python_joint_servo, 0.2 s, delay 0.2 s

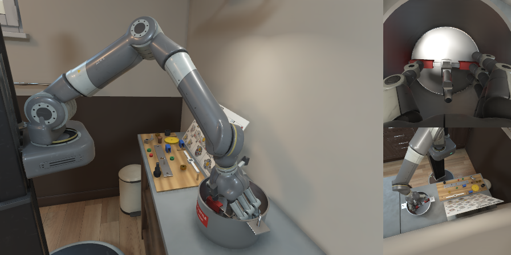R joints 24 48 -43 98 47 62 -30, 472 -464 58, 32 2 -95, 7 -100 1, 110, tips 0 -68 175, 30 65 178, 0 65 178, -30 65 178. Torso joints 778. Camera 24 -788 525, 58 73 -36, 80 -59 9
arm.servo_j([0.423, 0.832, -0.746, 1.706, 0.821, 1.076, -0.517])
arm.gripper.move(0.110)
arm.move_thumb(0.000, -0.068, 0.175)
arm.move_index(0.030, 0.065, 0.178)
arm.move_middle(0.000, 0.065, 0.178)
arm.move_ring(-0.030, 0.065, 0.178)
torso.move(0.778)

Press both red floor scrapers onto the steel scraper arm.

arm.servo_j([0.389, 0.748, -0.797, 1.688, 0.686, 1.161, -0.445])
arm.gripper.move(0.108)
arm.move_thumb(0.000, -0.066, 0.176)
arm.move_middle(0.000, 0.065, 0.179)
